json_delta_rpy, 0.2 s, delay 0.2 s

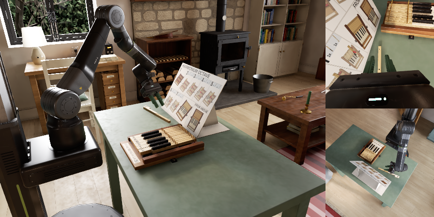R 555 103 83, 16 -69 -71, -97 -23 0, 30. Base. Camera 14 -1006 581, 42 82 -39, 89 -46 -3

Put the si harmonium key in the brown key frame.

{"arm": {"position": {"x": 0.0, "y": 0.5, "z": 0.4}}}
